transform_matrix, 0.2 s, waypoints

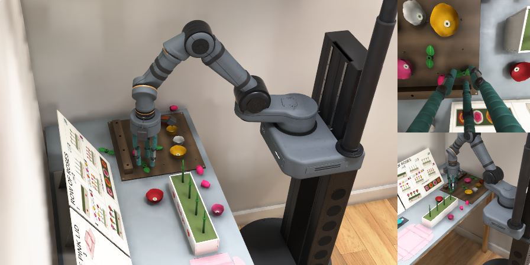R 560 -79 37, 0 0 -100, -64 77 0, 38. Base. Camera 821 1331 1332, -23 -74 -63, -96 27 5
matrix: -0.767 -0.642 0.000 0.560 -0.642 0.767 -0.004 -0.079 0.003 -0.003 -1.000 0.037; gripper: 0.038
base: 0.000 0.000 0.000

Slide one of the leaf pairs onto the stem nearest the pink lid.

matrix: -0.766 -0.643 -0.005 0.557 -0.643 0.766 -0.002 -0.079 0.005 0.001 -1.000 0.028
base: 0.000 -0.001 0.000
